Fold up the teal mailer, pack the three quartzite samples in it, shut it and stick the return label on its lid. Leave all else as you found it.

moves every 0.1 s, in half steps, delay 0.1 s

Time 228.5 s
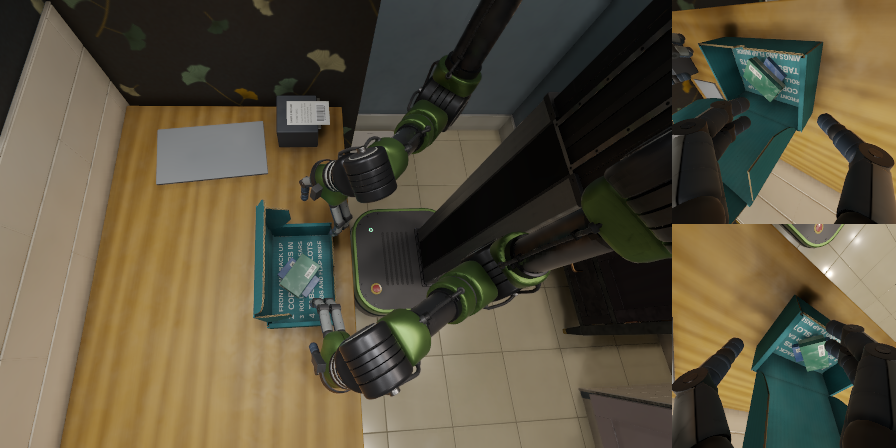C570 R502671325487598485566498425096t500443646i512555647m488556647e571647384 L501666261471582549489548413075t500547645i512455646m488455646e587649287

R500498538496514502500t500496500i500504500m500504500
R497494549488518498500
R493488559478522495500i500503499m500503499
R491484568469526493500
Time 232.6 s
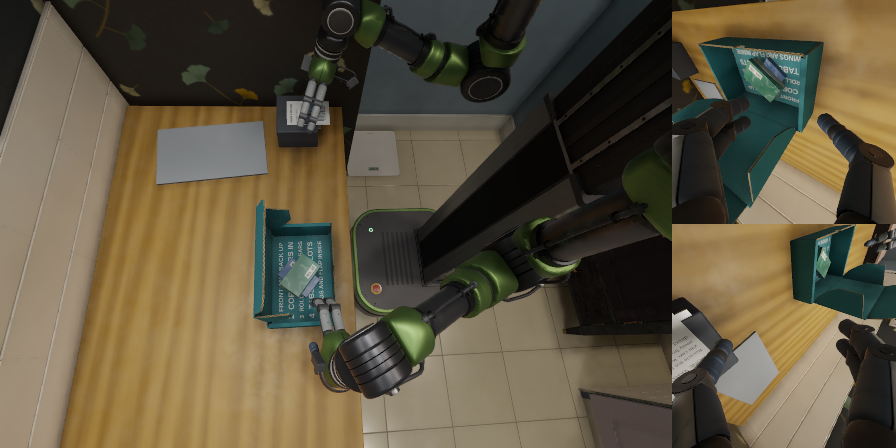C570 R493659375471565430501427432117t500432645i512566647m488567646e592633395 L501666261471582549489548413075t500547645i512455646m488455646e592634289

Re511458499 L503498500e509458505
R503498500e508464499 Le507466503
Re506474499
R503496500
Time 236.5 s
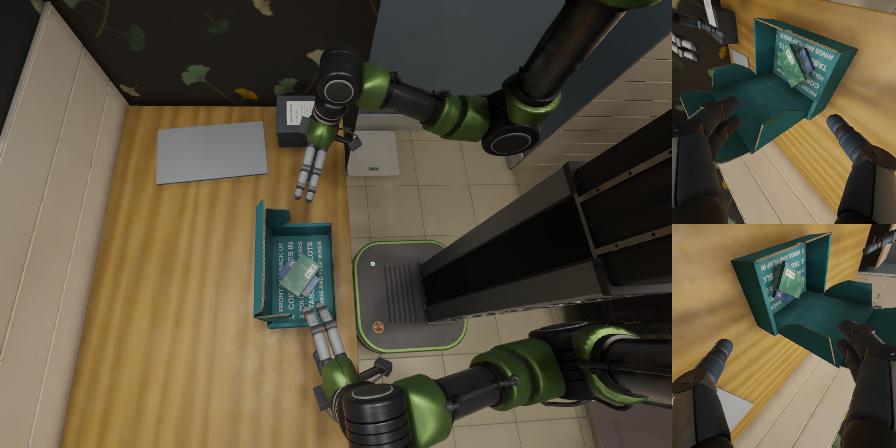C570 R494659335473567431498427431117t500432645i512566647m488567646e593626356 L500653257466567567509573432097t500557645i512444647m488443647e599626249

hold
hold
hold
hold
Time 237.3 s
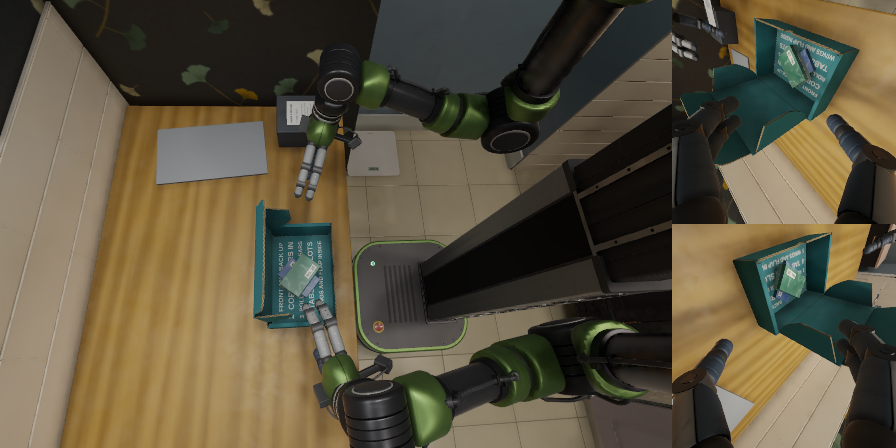C570 R494659336473567430498427431117t500432645i512566647m488567646e593626356 L500653258466567567509573432097t500557645i512444647m488443647e599626249

R463476495478512495500t500496500i500504500m500504500 L489460535523478506500
R448468494471516492500t500496500i500504500m500504500 L483444546532470508500
R443466495466516491500t500497500i500503500m500503500 L482440550534468509500
R441466496466516491500t500496500i500504500m500504500 L481438552535468511500
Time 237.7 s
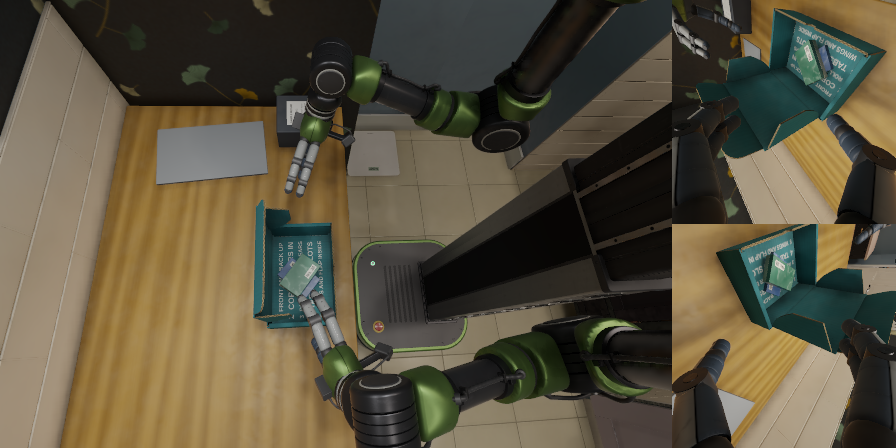C570 R487655335471559425491420441126t500428645i512571647m488571646e585627356 L498647263456557569514581443097t500558645i512444647m488443647e602626249

R440470498465514492500 L483438553535468511500
R434486495464502497500 L483438553536468509500
R425506491463490504500 L484438554536468509500
R416520489463482511500 L481438555536468509500
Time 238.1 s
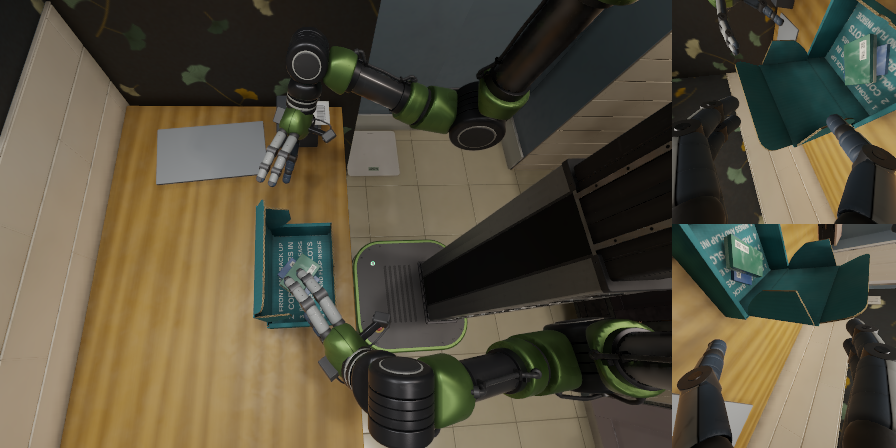C570 R476651334469544416485410459126t500425645i512574646m488575646e573627358 L494636272440540569518591463097t500558645i512444647m488443647e606625248

R415528485461480513500 L479444555532468508500
R424532477464478512500 L464462551515470497500
R438536460470476509500 L448486551495474483500
R460542434477474507500 L435502548481478472500
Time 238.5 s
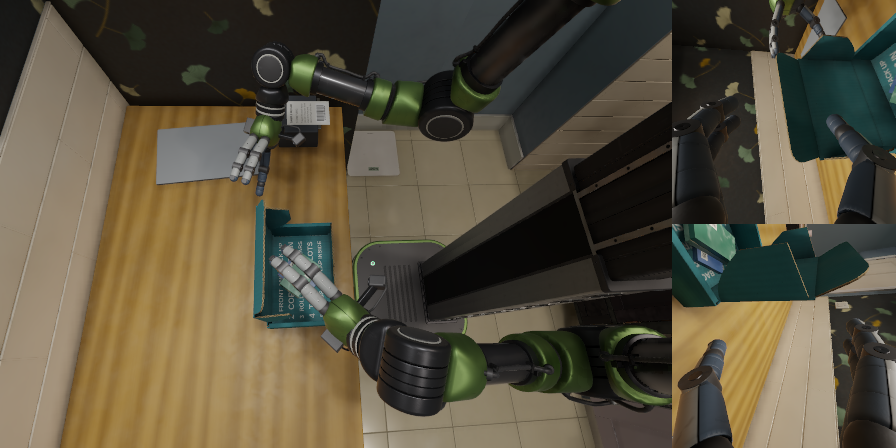C570 R463655330478522405495402479126t500425645i512574646m488575646e556624362 L489627281427529562522596481097t500558645i512444647m488443647e604625245

R481548410482472503500 L430514549475480467500t500499500i500501500
R495550398484470500500 L430530541474482466500m500501500
R504548397488470496500 L438542535475486467500t500497500i500503500m500504500
R510540405486474486500 L457544524480492474500t500494501i500504501
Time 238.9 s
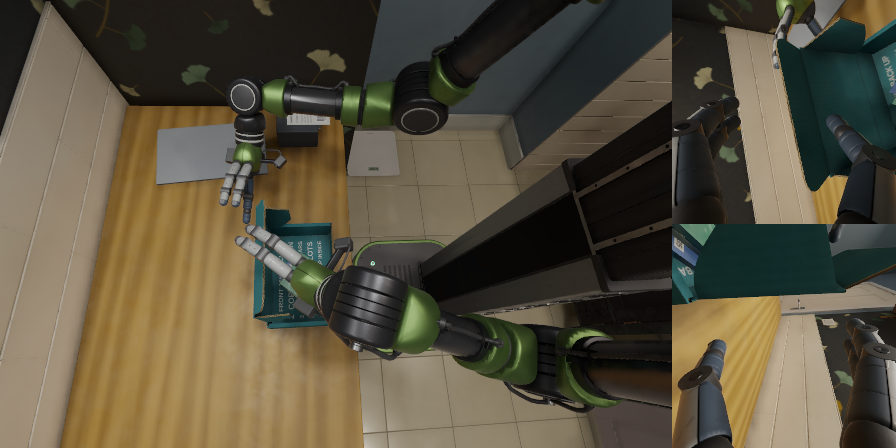C570 R459664313497509400498400491126t500425645i512574646m488575646e544619360 L475633289429553546544585471095t500556645i512445647m488445647e581627248

R517532416486476476500 L477540515488498483500t500496500i500503500
R528524425487480471500 L491538508493502489500t500496500i500503500m500503500
R536518434489482473500 L496536505496502492500t500487500i500510500m500510500
R533512452494488479500 L499524502497502495500t500497500i500502500m500503500
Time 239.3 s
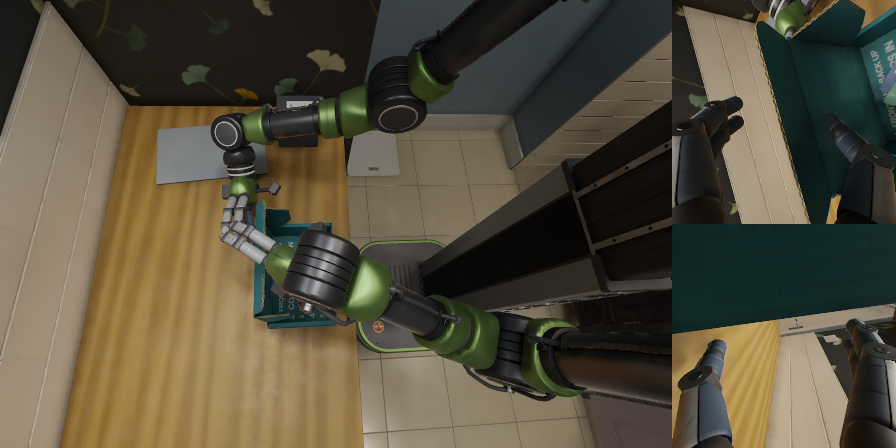C570 R463669300511500401484401498126t500425645i512574646m488575646e532613356 L472640291434562542552579467081t500549646i512450647m488450647e575626250

R525506476 L500512500t500503500
Lm500497500
hold
hold
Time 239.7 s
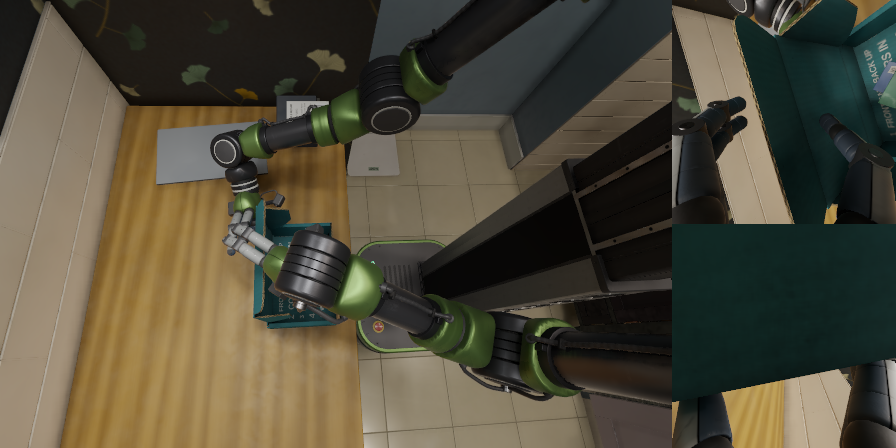C570 R466670297513498401480402499126t500425645i512574646m488575646e531613355 L471642292435563542553578466083t500551646i512451647m488451647e575626250

hold
hold
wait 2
R503496497 L503498497
hold
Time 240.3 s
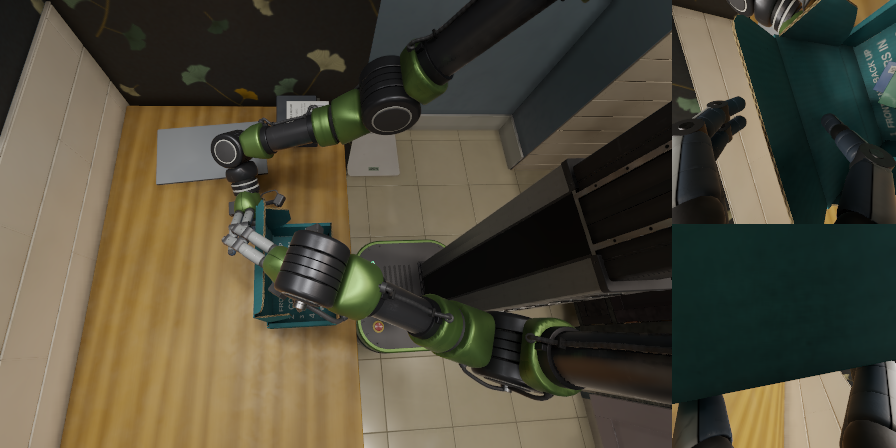C570 R466670297513498401480402499126t500425645i512574646m488575646e531613355 L471642291435563542553578466084t500551646i512450647m488450647e575626250

hold
R503498500
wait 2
L503502500t500498500i500501500m500502500
L503506500t500491500i500507500m500507500
L503508503t500496500i500504500m500505500
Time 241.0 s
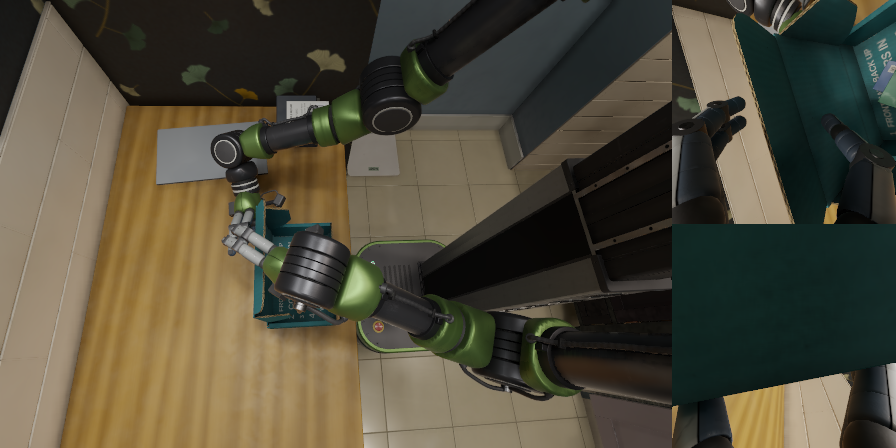C570 R466670297513498401480402499126t500425645i512574646m488575646e531613355 L471642291435563542553578466079t500548646i512452647m488452647e575626250

L503508503498502499500t500496500i500504500m500505500
L502508501t500497500i500502500
L502508501t500490499i500507500m500507500
L502508501t500496500i500505500m500504500
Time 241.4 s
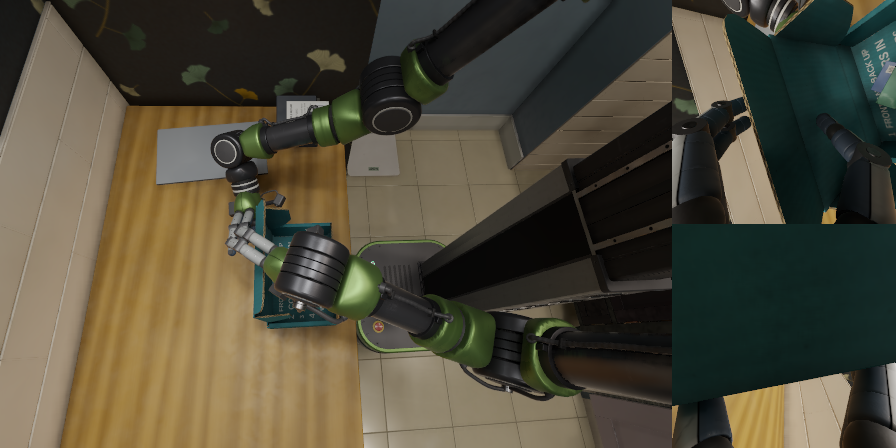C570 R466670297513498401480402499126t500425645i512574646m488575646e531613355 L471644292436564542553577465067t500542646i512457647m488458647e575626250

L503508500500502500500t500497500i500503500m500503500
L506506499502502504500t500490499i500509499m500509499
L507506498505504509500t500495500i500505500m500505500
L511506496508506519500t500499500i500501500m500501500
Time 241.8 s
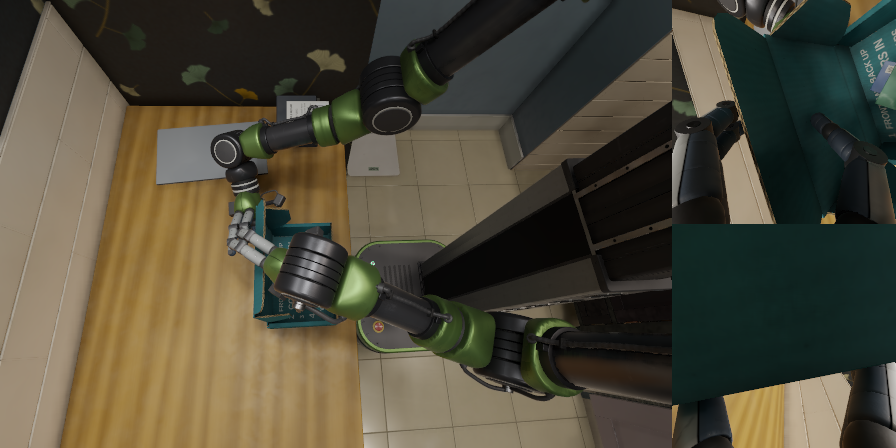C570 R466670297513498401480402499126t500425645i512574646m488575646e531613355 L472645292435563543552578465053t500534645i512464646m488464646e577626249

L513504493511508527500t500495500i500504500m500504500
L516504493514508534500t500498500i500504500m500503500
L516504493514510540500t500495500m500504500
L515504491513512541500t500488497i500510498m500510498
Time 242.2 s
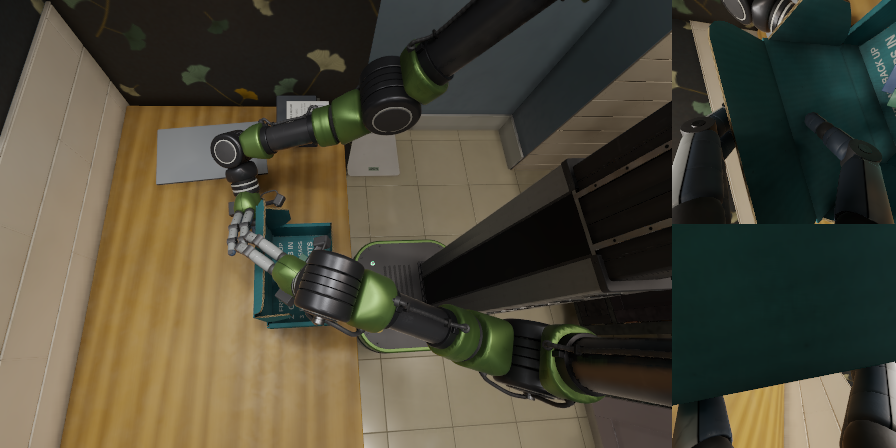C570 R466670297514498401480402499126t500425645i512574646m488575646e531613355 L473646291429549550537587468047t500531645i512467647m488467646e588627246

L513504493512512543500t500497500i500505500m500505500
L512502494511512540500i500501500m500501500
L511502493507512536500t500493498i500505499m500504499
L509502495504512534500t500484495i500513497m500511497
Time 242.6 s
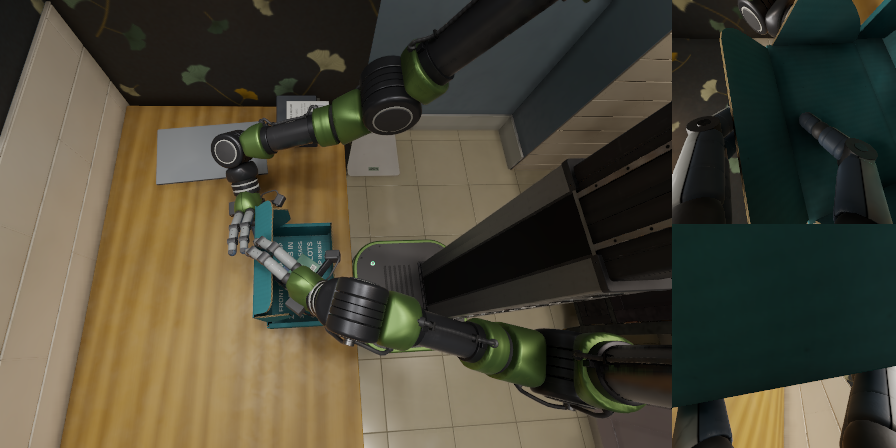C570 R466670297513498401480402499126t500425645i512574646m488575646e531613355 L475646290423528558514595472038t500526645i512471646m488473646e600626243

L511504496502512535500
L513512497498510540500t500491498m500507499
L515522497497510544500t500499501i500509498m500502501
L516534500498510547500t500505503i500506499m500498502
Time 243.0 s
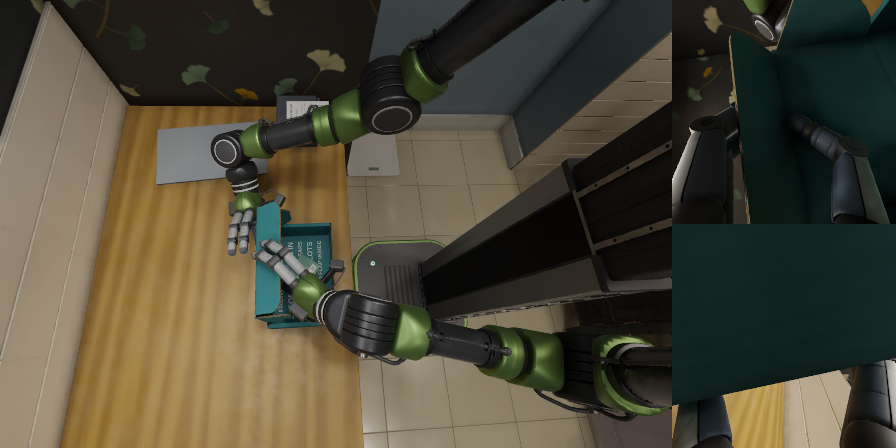C570 R466670297513498401480402499126t500425645i512574646m488575646e531613355 L476646290423511563491596472016t500512640i512474646m488483644e606625243

L516544500496508546500t500512504i500503499m500493502
L514556499496506540500t500519505i500498500m500488502
L510562500495502532500t500516504i500503499m500493501
L504558501495500519500t500522504i500502499m500492501
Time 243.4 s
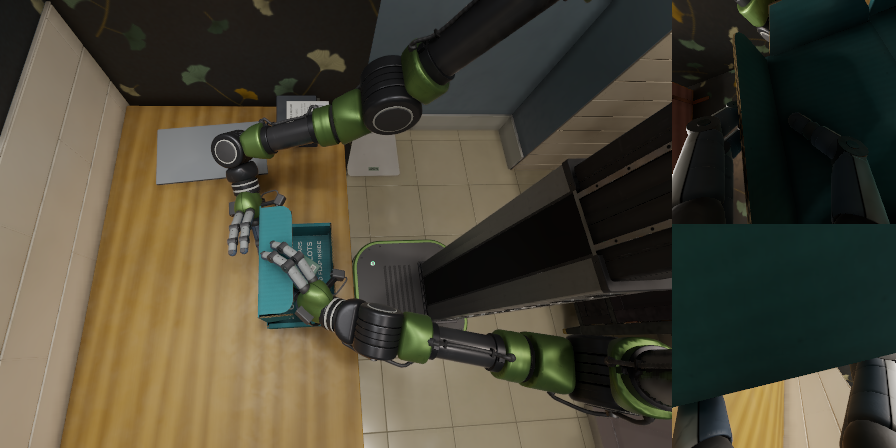C570 R466670296513498401480402499126t500425645i512574646m488575646e531613355 L479652290426493567466590472030t500517642i512466648m488475646e609624242

L502550501t500520503i500506498
L500538500497500503500t500520502i500506498m500497500
L499528502t500515501
Lt500511501
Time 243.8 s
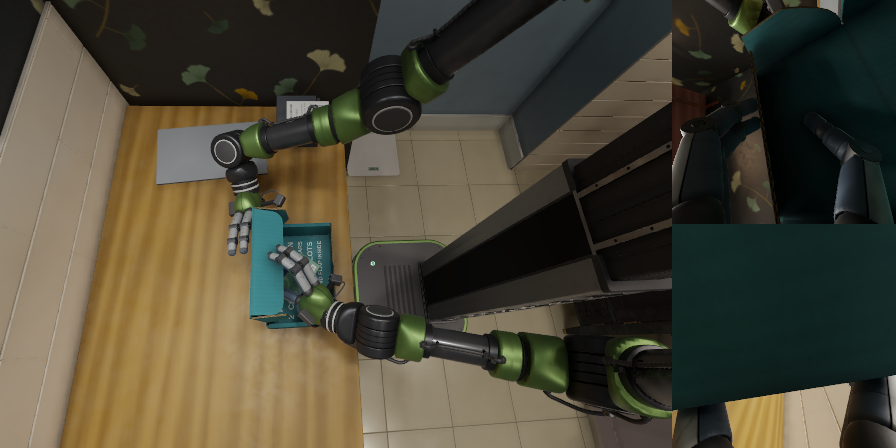C570 R466670297513498401480402499126t500425645i512574646m488575646e531613355 L479659290426489566461587470052t500536645i512465647m488467647e608624242

Lt500498500i500504499m500503499
Rt500501500 Lt500490499i500504500m500506499
L504496501500502497500t500489499m500507499
Ri500499500 L526468490507504488500t500501500i500499500m500499500
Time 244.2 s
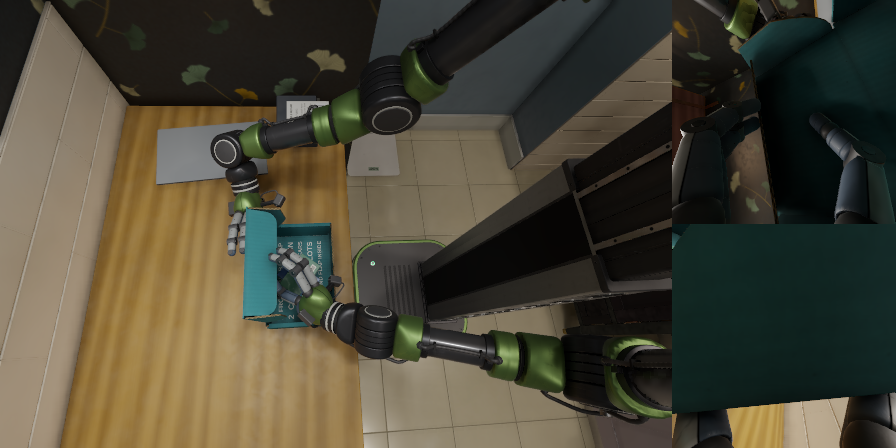C570 R466670297513498401480402499126t500425645i512574646m488575646e531613355 L479661290426489567461587470047t500531645i512468646m488468647e608624242

L546438478513506477500t500506500i500495500m500495500
L556428476517510473500t500507500i500494500m500494500
L553432479517514473500t500504500i500495500m500496499
Rt500499500i500501500 L548444482517516475500t500505500i500494500m500496499
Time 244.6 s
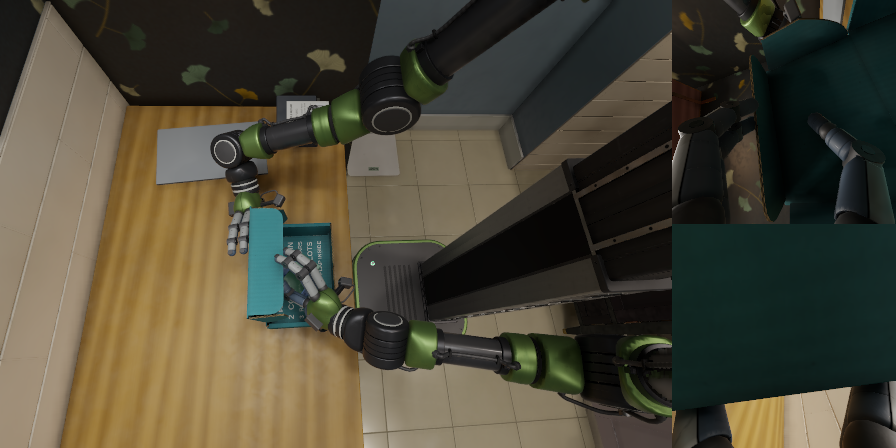C570 R466670297514498401480402499126t500425645i512573647m488575646e531613355 L485652287428493569470593478057t500537645i512463646m488462647e616622244

L542448483517518475500t500505500i500496500m500497500
L539452483516518477500t500505500i500497500m500496500
L535450485516518477500t500504500i500497500m500496500
L528446491517516475500t500505500i500496500m500496500
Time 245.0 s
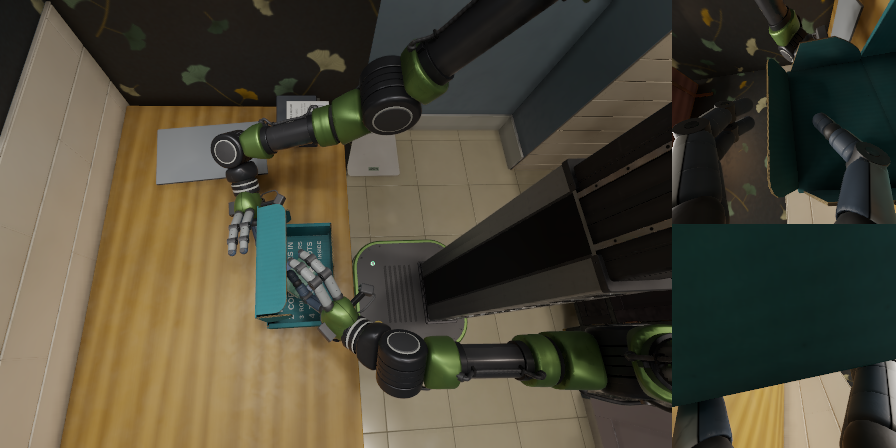C570 R466670297514498401480402499126t500425645i512574646m488575646e531613355 L492644284434497575483598489067t500543645i512458646m488459646e619621249

L520440498517512475500m500496500
L513438503516508474500t500505500i500495500m500495500
L510438503516508474500
L507438503516508474500t500505500i500495500m500495500
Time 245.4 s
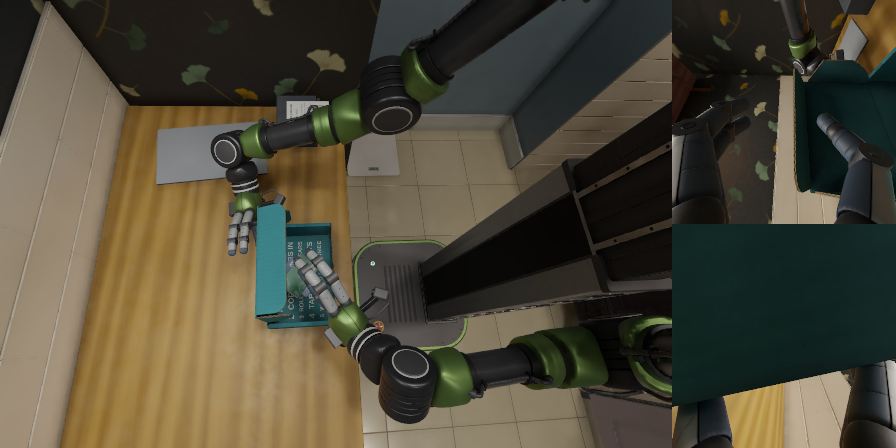C570 R466670297513498401480402499126t500424645i512574646m488575646e531613355 L496633284439499579499600501079t500548645i512453647m488453646e616622250

L506440502515506476500
L504458501509504482500
hold
L502492501503502497500
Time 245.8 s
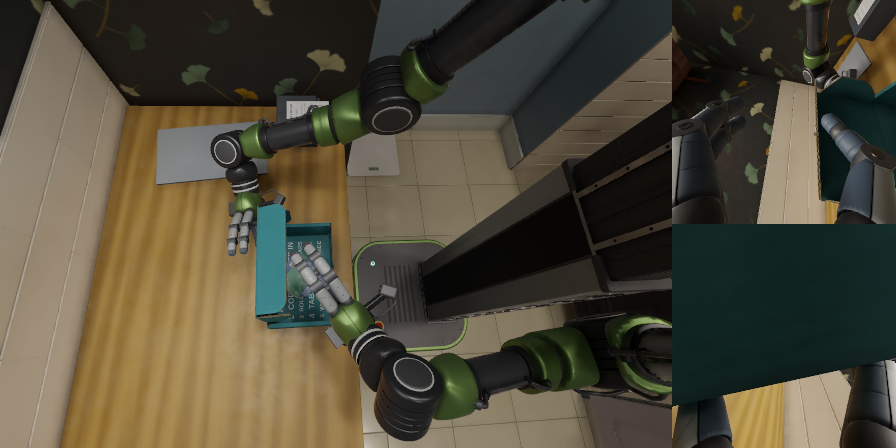C570 R466670297513498401480402499126t500424645i512574646m488575646e531613355 L496625284441501580511599507085t500552645i512450647m488450646e612623250

hold
hold
hold
hold
R510496500499500514500 L500494503501498498500t500502500i500497500m500497500
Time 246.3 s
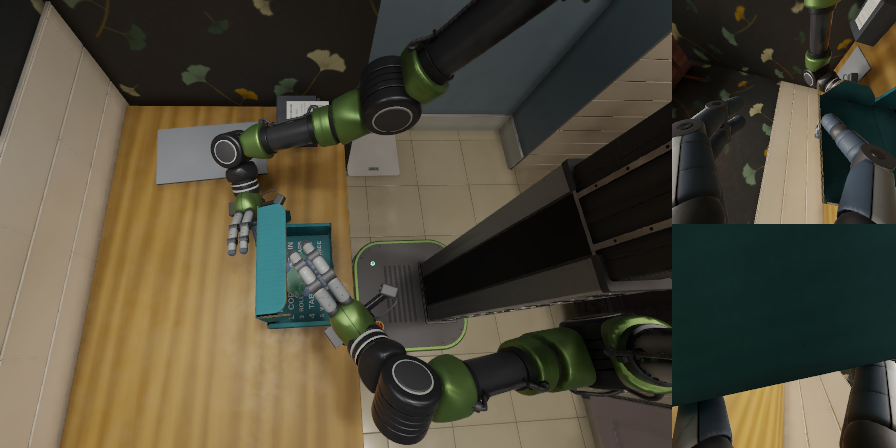C570 R466670297513498401480402499126t500424645i512574646m488575646e531613355 L496625284441500581511599508085t500552645i512450647m488450646e611624250

R520496501497498529500 L499490507502498494500t500504500i500496500m500496500
R527496501497496539500 L497494510505496491500t500504500i500496500m500496500
R528496500497492542500 L496502512505496491500t500503500i500497500m500497500
R527498501498490540500 L494508511505496491500t500504500i500496500m500496500
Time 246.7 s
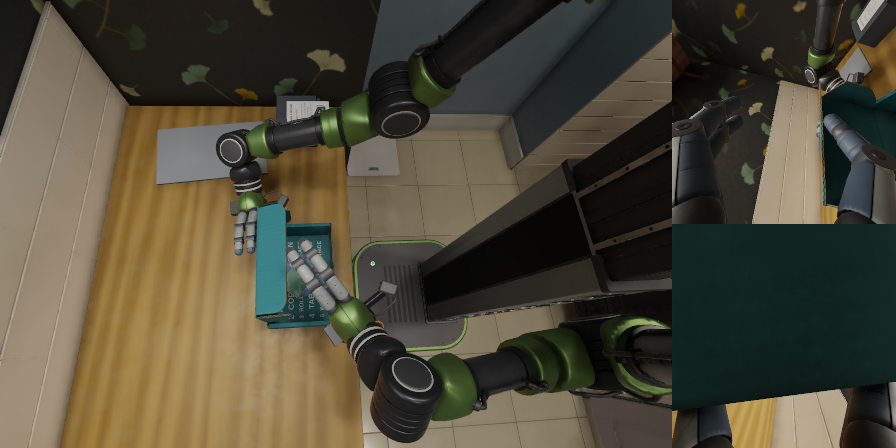C570 R469669297516500401498400500126t500424645i512574646m488575646e539617355 L495624286440501580515598510093t500556645i512446647m488446646e610624250

R527500501500488541500 L494512511505496491500i500496500m500496500
R527502501500488541500i500499500 L494520511505498491500t500504500i500496500m500496500
R527502501500488541500 L497532510505498491500i500497500
R524504502499490533500 L508548506505498491500
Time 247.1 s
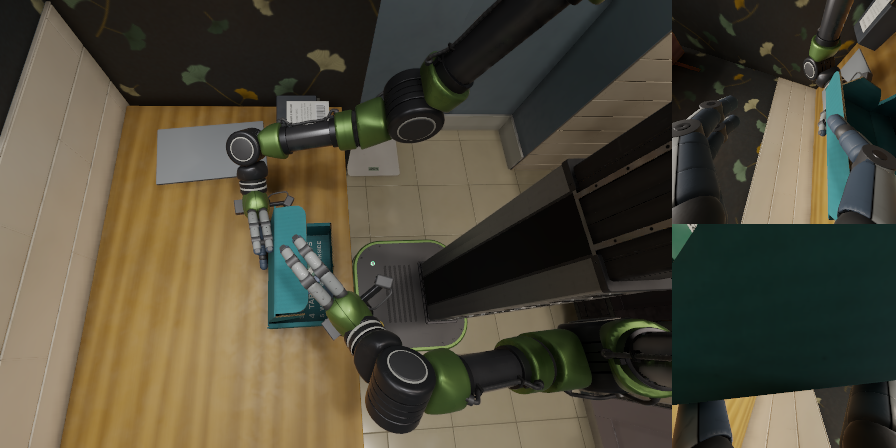C570 R473670297522504403522402501126t500424645i512575646m488575646e546620355 L494628287439502579520597513102t500560645i512441647m488441647e610624249

R519502502499492527500 L519558502506498487500
R513502503499494520500i500497501 L520554498511498480500
R510502500499494514500 L511544493517498473500
R507502501501494511500i500498501 L502536491519498467500t500502500
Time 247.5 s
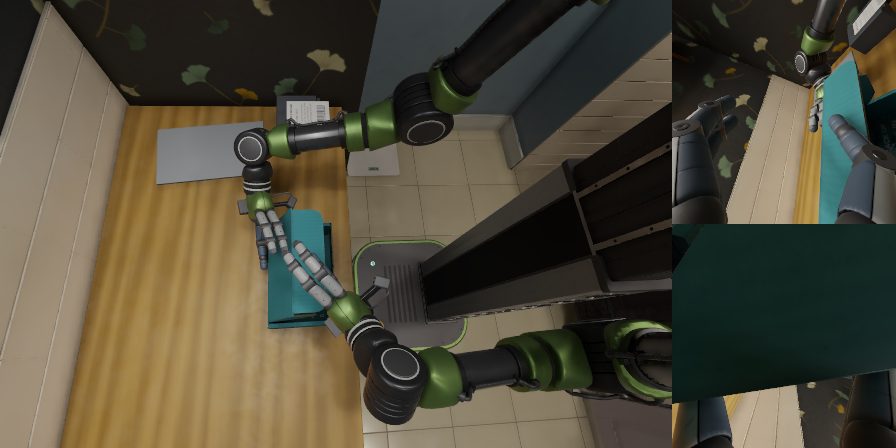C570 R476670297526507404534406502126t500424645i512574646m488575646e549621355 L496636287438504578530593519101t500559646i512441647m488441647e611623249

R506500499500494510500 L496532489521498465500
R507500501501494511500i500499501 L496534489522498464500
R507500501501494511500i500501500 L498536490522498464500t500504499
R509500502501494514500 L499538492521498465500
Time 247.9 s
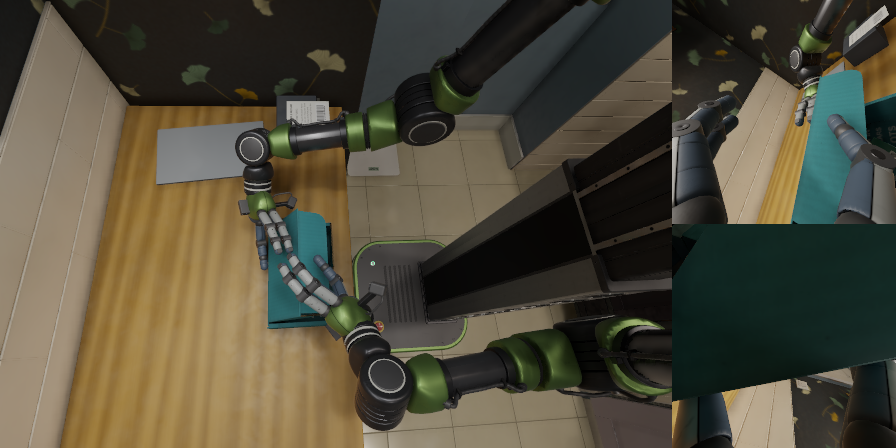C570 R477671297528509405539408503126t500424645i512573647m488575646e550622355 L495642285438506578546584530101t500558646i512441647m488441647e607625250

R509502502503492515500 L501540493518498468500t500505499
R514504501504488521500 L507546495512498479500
R516506503504484529500 L513554497t500504499
R519508502505480535500 L516558500503500497500
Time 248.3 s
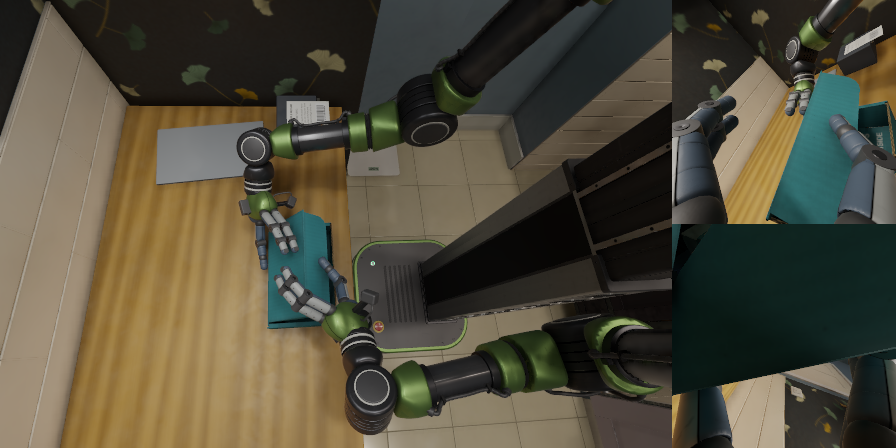C570 R478672297532513406548412504126t500424645i512574647m488575646e551622355 L496649284438509578559571538104t500561645i512441647m488441647e604625250

R519510502507480536500 L516558500
R519510502508482538500 L514556501
R517510501509482536500 L512552502t500501500
R517512501509482536500 L510550500t500500501
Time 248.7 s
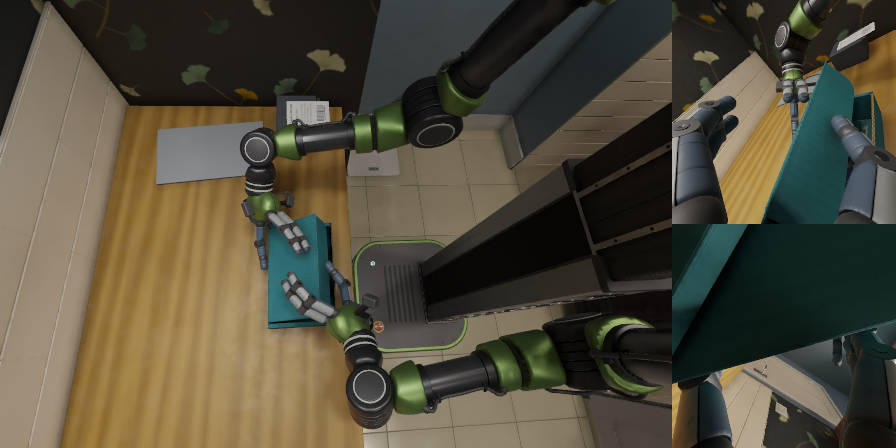C570 R481674298539525411565425507126t500424645i512574647m488575646e555623355 L498658284439508579560570539105t500563645i512441647m488441647e605625250

R516514503509482536500 L510546500t500499501
R515516504509484536500 L512538502
R515518504511484537500 L516530503t500497500
R513522503514484534500 L524516502
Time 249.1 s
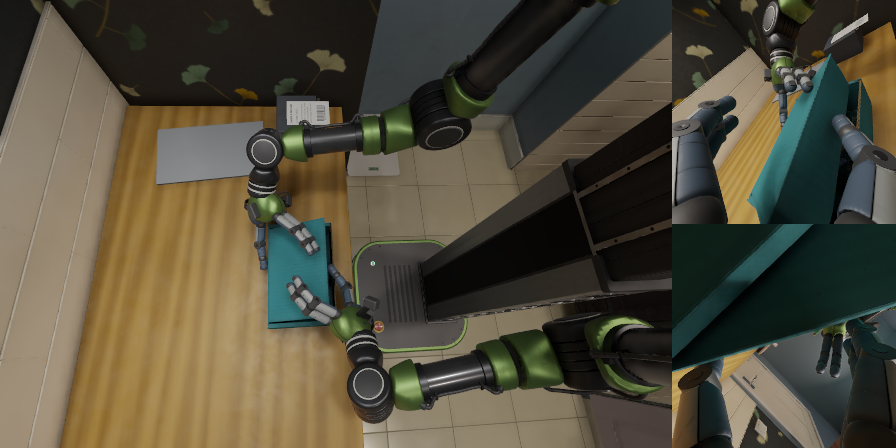C570 R484677298541540418580441511126t500424645i512574647m488575646e559624355 L500667284439509579560570539106t500564645i512441647m488441647e605625251

R513526503516482531500 L530500501t500498501m500501500
R512530502519482528500 L539482496492502504500t500494502i500503501m500504501
R509528502518484525500i500499500 L545472493483506505500t500492502i500505501m500506501
R509526502517486524500 L541470494474510507500t500493501i500506501m500506501
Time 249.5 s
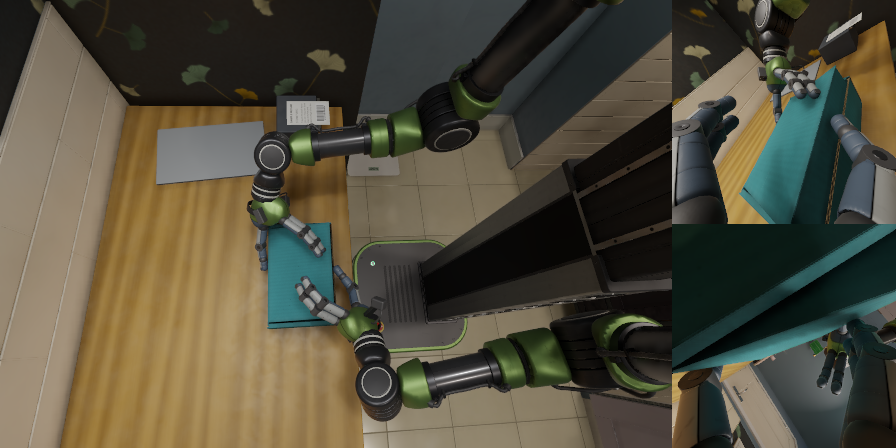C570 R485681299541553425587453514126t500424645i512575646m488575646e562625354 L505666284439510579559572537101t500560646i512442647m488443647e611623252

R509524502515488523500 L528474497467512509500t500500499i500501499m500501499
R506516502510492516500 L518478500461514510500t500499499i500502499m500501499
Ri500499500 L514482501458516510500t500498499i500502499m500503499
L513484500458516510500i500504500m500503500
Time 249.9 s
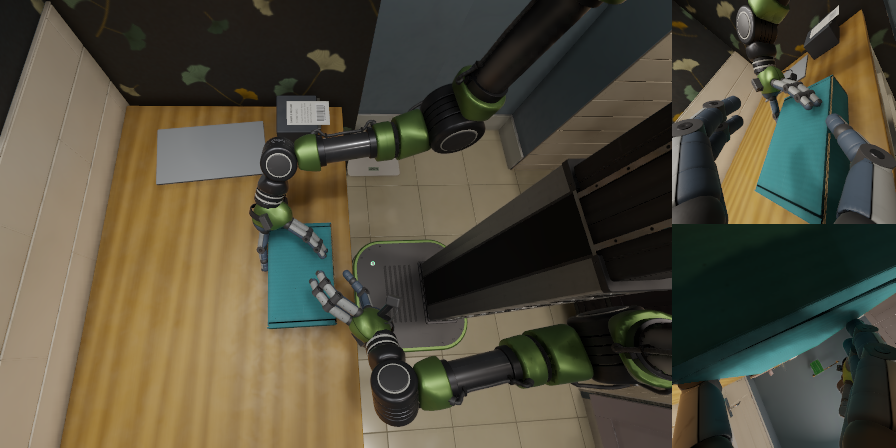C570 R486685299538563432591461516126t500424645i512574646m488575646e564625354 L510662284444523580558580518093t500556646i512446647m488447647e615622252

Ri500498501 L513486500460516511500t500496500
R503500500 L510490500471510507500t500494500i500505500m500505500
L507494501t500498500i500501500m500501500
Lm500499500
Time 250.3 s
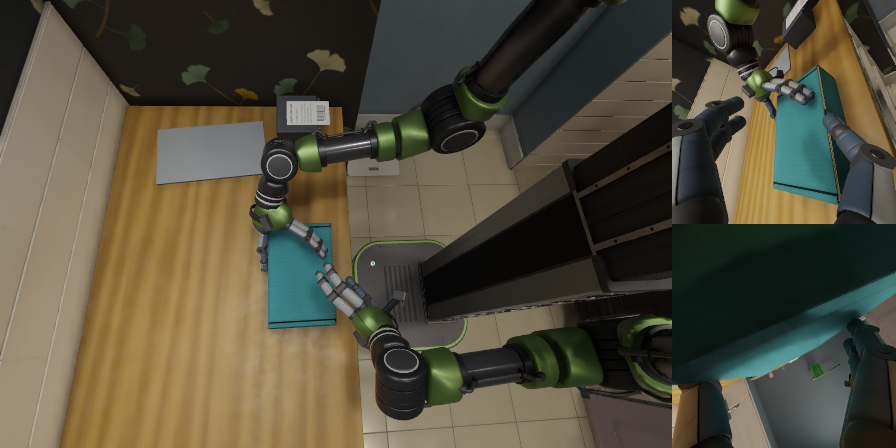C570 R486685299538563433591462516126t500424645i512575646m488575646e564625354 L512661284449538577554584495083t500551646i512451647m488451647e617622250

Ri500497501
hold
hold
R495470503i500498501
R488440511t500505500i500494501m500495500 Lt500496500i500504500m500504500
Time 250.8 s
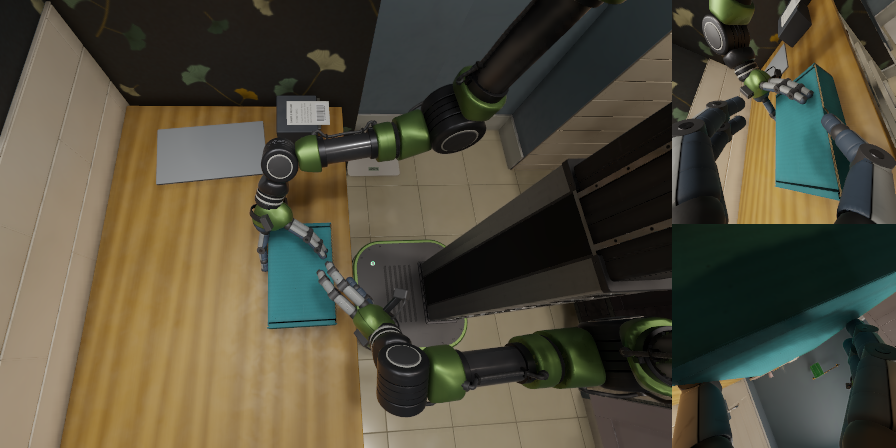C570 R486684299539563433591462516126t500424645i512574647m488575646e564625354 L512661284449538577554584495085t500551646i512450647m488449647e617622249

R487418523t500512500i500487500m500487500 Lt500489500i500511500m500512500
R492416535500502500500t500512500m500488500 L500500497499502502500t500489500i500511500m500512500
R511428550492512494500t500511500i500490499m500489500 L487504487492512504500t500489500i500512500m500512500
R528446561485524490500t500511500i500489500m500488500 L472508474484524507500t500488500i500512500m500512500
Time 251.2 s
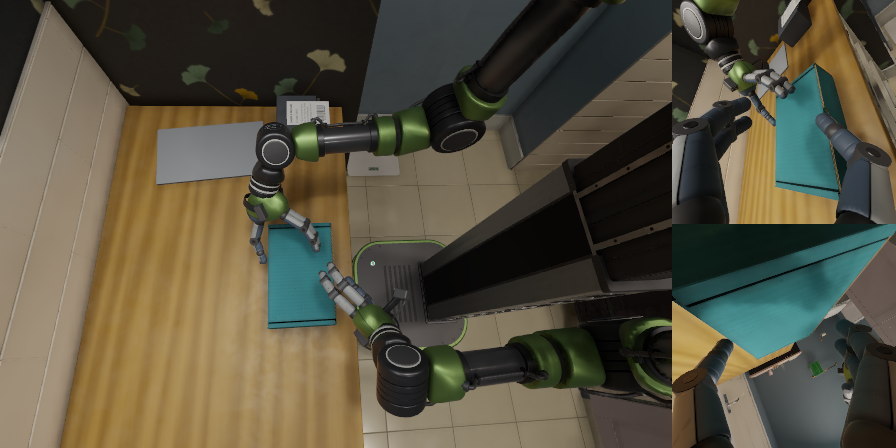C570 R484671304537563431591462514105t500438646i512560647m488561647e566626355 L511661283450538578553584493062t500540646i512461647m488461647e616622250

R540460568479534485500t500511500i500489500m500488500 L461510466477532510500t500488500i500512500m500512500
R543466571477538484500t500511500i500488500m500488500 L458510463474536510500t500488500i500512500m500512500
R546470571475538483500t500511500i500489500m500488500 L456510462472538509500t500487500i500513500m500512500
R544472569475538483500t500511500i500488500m500488500 L457512460472538509500t500487500i500513500m500512500
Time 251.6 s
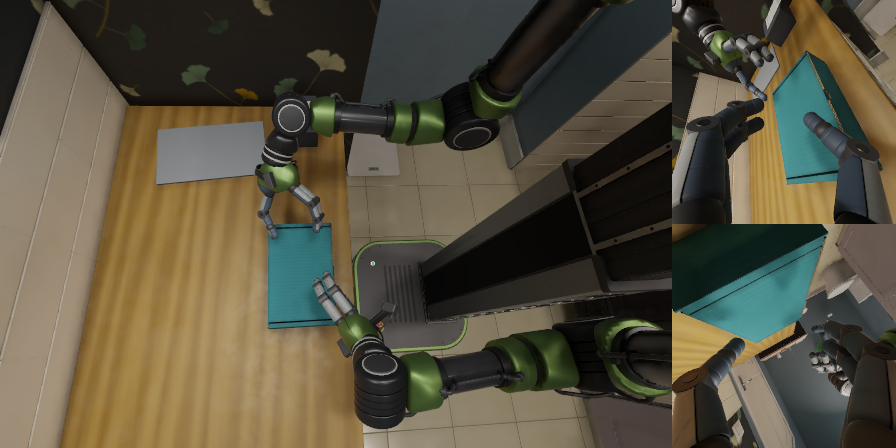C570 R490665315528552419590456502080t500450646i512547647m488547647e578627357 L506663278462546580546585474036t500527646i512474647m488474647e603625249

R543476568477538484500t500511500i500488500m500488500 L457512460473536511500t500496499i500504499m500503499
R541478570477538484500t500511500i500488500m500488500 L457512460473536511500t500488496i500510497m500510497
R541482570477540484500t500512500i500488500m500488500 L456512462473536511500t500497499i500503499m500502499
R540486568477540484500t500512500i500494500m500494500 L456512462471536510500t500490497i500508498m500508498
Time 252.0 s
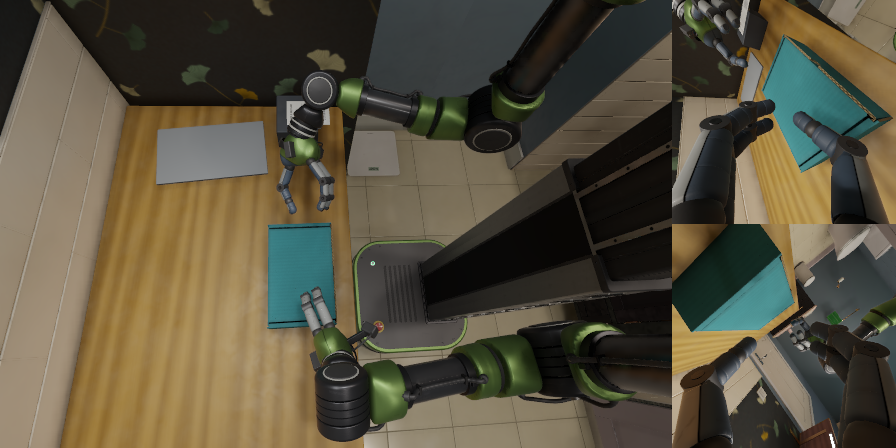C570 R496661326512538408584447489052t500464646i512533647m488533647e589627355 L498665271476556579533581452013t500514644i512485645m488484645e590627247

R538488567477538484500t500506500i500494500m500495500 L458512463472536509500t500503502i500499502m500500502
R538490567477538484500t500501500i500499500m500499500 L458512463472536509500t500498500i500502500m500501500
R535492567475538483500t500506498i500494499m500494499 L458512463474536510500t500505502i500497501m500498501
R535496567475538483500t500503500i500498500m500497500 L459512464474534510500t500503501
